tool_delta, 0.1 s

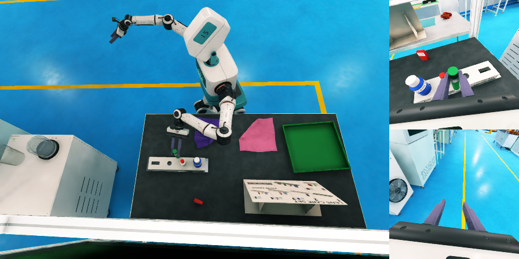R -780 1190 1378, -79 61 1, 2 0 100, 55. L -218 1233 392, -18 62 -76, -97 1 23, 26. Base. Camera 1375, -7 91 41, 100 8 0

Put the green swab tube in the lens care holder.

R500500500 L514525523499500500497
